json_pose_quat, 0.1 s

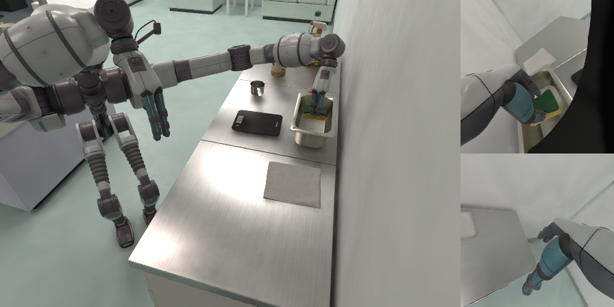R 650 121 367, 0 0 -100, 100 0 0, 119, tips 21 -14 152, 30 130 154, 6 130 155. L 540 821 131, 0 1 -100, -71 70 1, 40, tips 21 -26 154, 30 -86 155, 6 -87 155. Camera 1319 -6 805, -67 35 -66, 47 88 0
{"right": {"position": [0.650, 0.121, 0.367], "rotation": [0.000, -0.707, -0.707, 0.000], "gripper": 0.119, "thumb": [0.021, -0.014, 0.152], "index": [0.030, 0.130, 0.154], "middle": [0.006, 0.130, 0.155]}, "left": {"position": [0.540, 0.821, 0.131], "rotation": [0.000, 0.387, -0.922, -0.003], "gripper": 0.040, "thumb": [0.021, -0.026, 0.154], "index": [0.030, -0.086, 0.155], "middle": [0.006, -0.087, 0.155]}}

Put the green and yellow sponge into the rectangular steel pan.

{"left": {"position": [0.539, 0.820, 0.085], "rotation": [-0.001, 0.387, -0.922, -0.002], "gripper": 0.025, "thumb": [0.021, -0.030, 0.154], "index": [0.030, -0.085, 0.155], "middle": [0.006, -0.086, 0.154]}}
